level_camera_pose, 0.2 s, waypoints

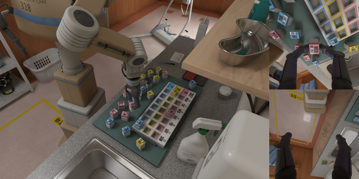R -491 366 600, 0 100 0, 94 0 -35, 126, tips 0 -74 146, 0 74 147. L -2 622 531, 0 100 1, 43 1 -90, 21, tips 0 19 146, 0 -18 146. Base. Camera 1640, 1 70 71, 100 -1 0
R377591400500600500594500465126t500500500i500500500 L500655383500600501543501410021t500500500i500500500 B500500500

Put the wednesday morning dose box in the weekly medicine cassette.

L512655388500600500557500418006t500492497i500513495
